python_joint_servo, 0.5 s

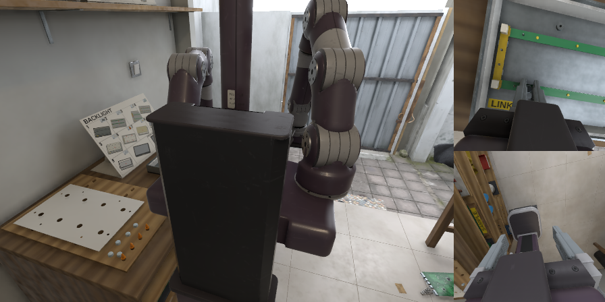R joints -17 19 22 124 0 15 17, 334 -104 152, 0 0 -100, 0 -100 0, 94. L joints 12 40 38 97 -90 24 167, 377 351 32, 0 42 -91, 100 1 0, 14. Torso joints 776. Base. Camera -466 -122 637, 82 28 -50, 32 -95 -1
right.servo_j([-0.301, 0.330, 0.381, 2.162, -0.001, 0.270, 0.302])
right.gripper.move(0.094)
left.servo_j([0.215, 0.698, 0.659, 1.689, -1.571, 0.418, 2.913])
left.gripper.move(0.014)
torso.move(0.776)
base.move(0.000, 0.000, 0.000)

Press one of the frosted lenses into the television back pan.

right.servo_j([-0.302, 0.339, 0.357, 2.175, -0.001, 0.272, 0.303])
left.servo_j([0.221, 0.660, 0.724, 1.645, -1.530, 0.410, 2.863])
left.gripper.move(0.026)
torso.move(0.775)
base.move(0.000, 0.000, -0.001)
